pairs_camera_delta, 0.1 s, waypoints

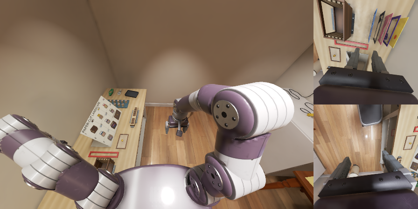R 111 155 623, 0 68 73, -100 5 -4, 94. L -571 327 681, 1 68 73, -100 -1 3, 38. Base. Camera 989, 0 -68 -73

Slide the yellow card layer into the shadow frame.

R: position x=+0 y=+0 z=+0 | L: position x=-67 y=+44 z=+14 rotation rx=+0.1 ry=+0.1 rz=+1.0 grip=-5 | base forward=+0 left=+0 turn_left=+0.0
